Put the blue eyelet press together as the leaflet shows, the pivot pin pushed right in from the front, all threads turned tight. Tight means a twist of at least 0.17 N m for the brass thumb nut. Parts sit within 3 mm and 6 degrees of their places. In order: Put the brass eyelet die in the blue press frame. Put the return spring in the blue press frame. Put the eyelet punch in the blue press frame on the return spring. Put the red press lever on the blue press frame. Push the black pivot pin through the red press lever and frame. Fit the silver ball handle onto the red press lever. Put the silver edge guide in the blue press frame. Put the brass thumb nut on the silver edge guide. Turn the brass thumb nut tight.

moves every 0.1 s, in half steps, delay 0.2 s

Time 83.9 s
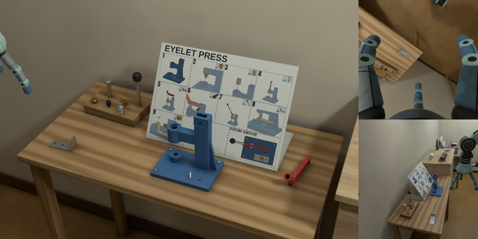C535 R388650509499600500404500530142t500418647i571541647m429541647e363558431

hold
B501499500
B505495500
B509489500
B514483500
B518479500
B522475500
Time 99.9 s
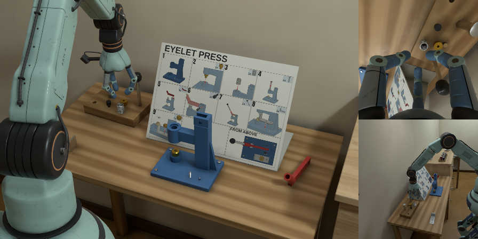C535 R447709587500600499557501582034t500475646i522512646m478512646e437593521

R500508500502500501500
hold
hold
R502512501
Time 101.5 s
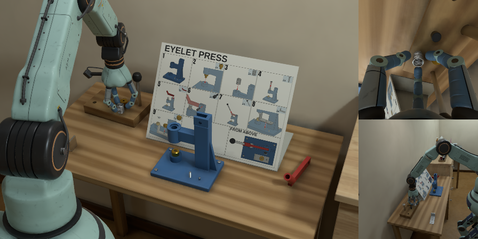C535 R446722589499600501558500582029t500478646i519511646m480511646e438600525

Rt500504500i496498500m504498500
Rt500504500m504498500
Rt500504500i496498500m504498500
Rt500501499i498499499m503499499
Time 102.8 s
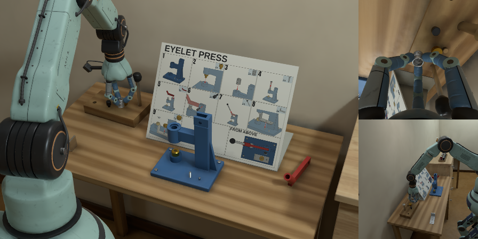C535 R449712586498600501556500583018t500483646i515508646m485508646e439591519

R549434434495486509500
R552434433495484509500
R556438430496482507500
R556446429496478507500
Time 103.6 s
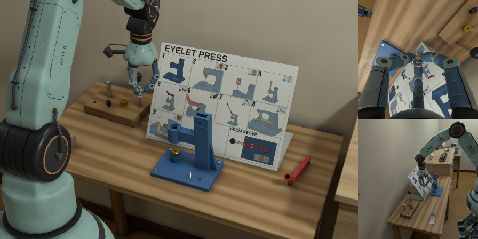C535 R471686556488599494531510594018t500483646i515508646m485508646e447573495

R573486424498460508500
R567504430501464507500
R556530442501470507500
R541548459498478503500
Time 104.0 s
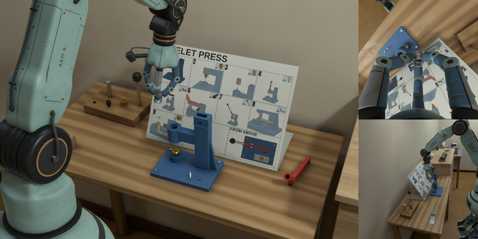C535 R486682540484598491505510599018t500483646i515508646m485508646e452571489

R520552481497488501500
R506544494
R500526500
R500512500
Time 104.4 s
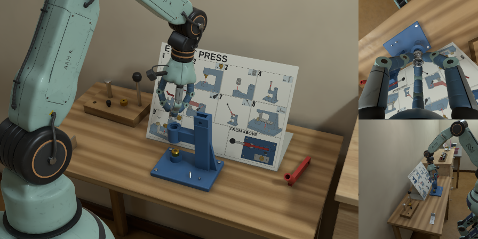C535 R493692533482598488491510599018t500483646i515508646m485508646e458575492

hold
hold
hold
R502502501
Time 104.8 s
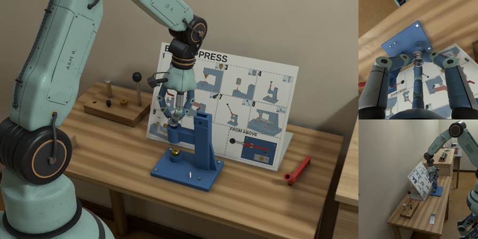C535 R493694533483598488491511599018t500483646i515508646m485508646e458576493

R501506503
R501510503
R499510502
R499508502
R502504501
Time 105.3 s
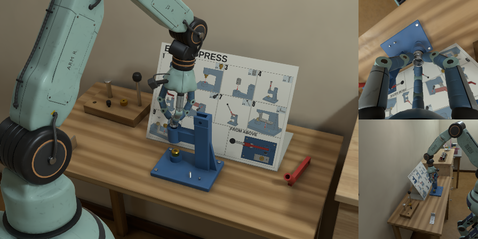C535 R493696533483598488491511599018t500483646i515508646m485508646e459577494

R502502501501500498500
R502500501504500493500
R498500499509500489500
R495502497513500482500
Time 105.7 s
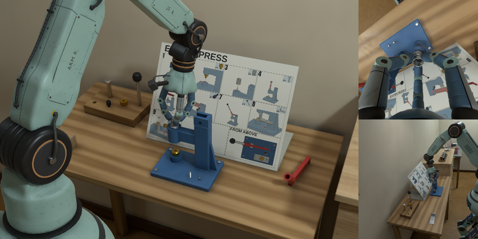C535 R493697534485598489491510599018t500483646i515508646m485508646e459577493

R491504495514500480500
R491504495512500484500
R495504497509500489500
hold
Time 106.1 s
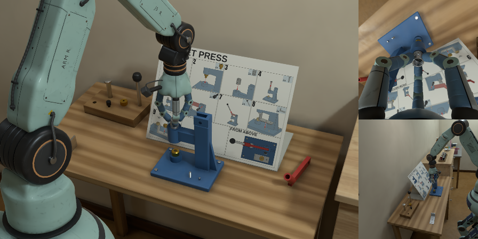C535 R492698533497600498492502600018t500483646i515508646m485508646e453572489

hold
Rt500506498i492496496m508495496
Rt500503499i496498498m503498498
Rt500499500i501500500m499500500
Rt500497500i503501500m498502500
Rt500495500i504502500m496502500
Rt500494500i506504500m494504500
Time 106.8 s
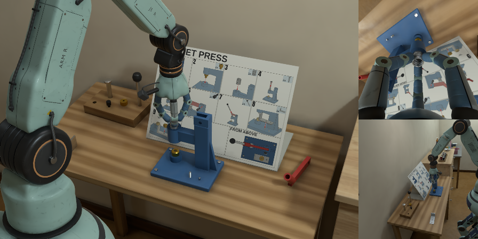C535 R492698533500600500492500600020t500481646i516509646m484509646e452571488

hold
Ri503502501
hold
R500488500
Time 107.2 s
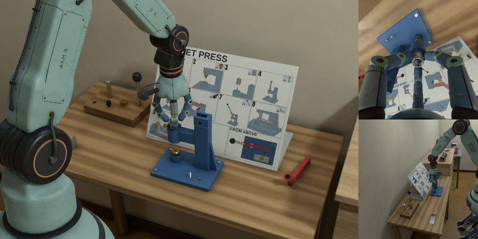C535 R492698533500600500492500600033t500475646i521512646m479512646e452571489

R500472500
R492452507
R481436521
R466434543
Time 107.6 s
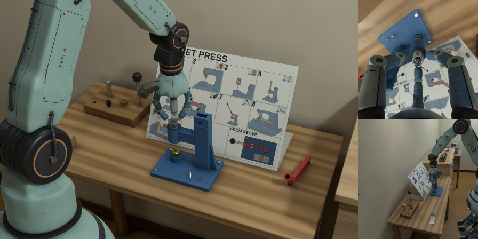C535 R492694533499600500492500600034t500475646i522512647m478513646e450569486

R452440560
R444456574
R439472583
R438488589
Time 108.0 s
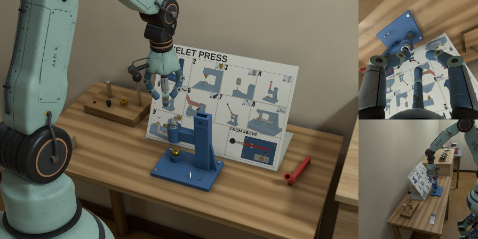C535 R484680543500600500492500600034t500475646i522512647m478513646e444567485

R439500587
R439508587
R438512589
R439516587
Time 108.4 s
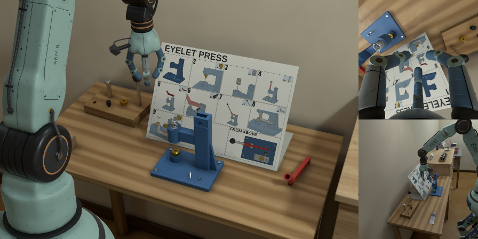C535 R470678562500600499492501600034t500475646i522512647m478513646e441571495

R440518590
R441520588
R442522587
R440522586
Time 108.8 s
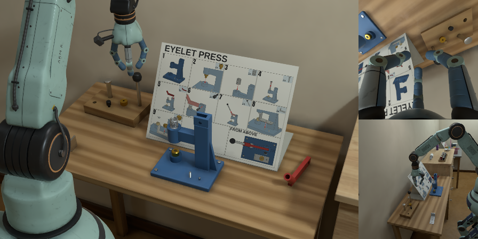C535 R457681581500600499492501600034t500475646i522512647m478513646e439580508

R439522587
R442530587504500500500
R448540581
R460554562
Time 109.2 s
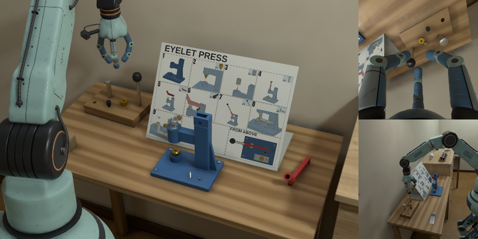C535 R444686600500600499492501600034t500475646i522512647m478513646e434593521

R471568543
R485564522
R495548509
R501526503
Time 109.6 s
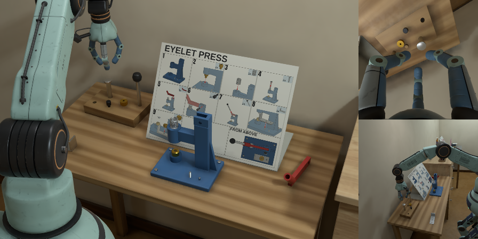C535 R436699612500600500492500600034t500475646i522512647m478513646e432607530

hold
R501502498
hold
R500502500
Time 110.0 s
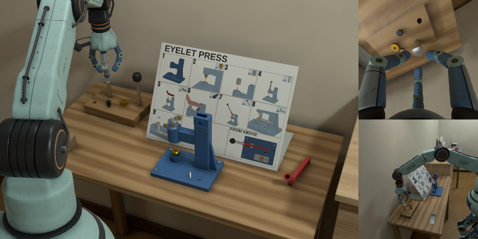C535 R435703612500600501492499600034t500475646i522512647m478513646e432608531

R498510499
R497520498
R497530498
R498536499
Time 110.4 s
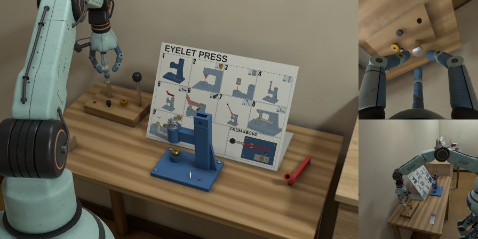C535 R435705612500600501492499600034t500475646i522512647m478513646e432609531

R500532500
R501524498
R500512500
R500504500
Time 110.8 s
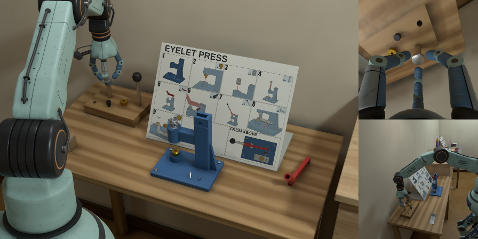C535 R435712612500600500492499600034t500475646i522512647m478513646e432612533

hold
hold
Rt500503501i496498500m502499501
Rt500504501i495497500m504498501
Rt500504500m504498500
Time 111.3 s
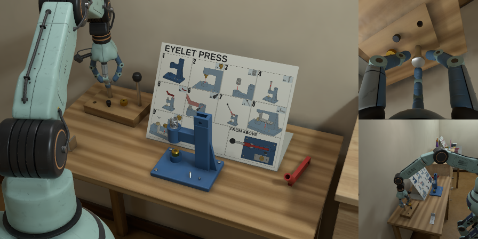C535 R435713612500600501492499600034t500475646i522512647m478513646e432612533

Rt500506500i495497500m505497500
Rt500506500i495497500m505497500
Ri495497500m505497500
Rt500503498i495497497m504497497
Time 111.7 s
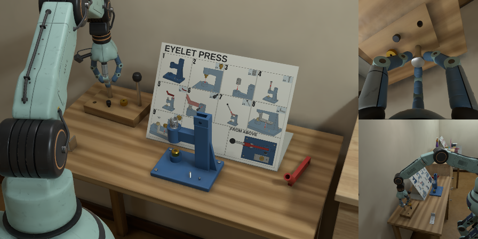C535 R435713612500600501492499600024t500480647i517509647m482511647e432612533

Rt500507496i490494494m510494494
Rt500511494i485492491m514492491
R502488501
R500472500
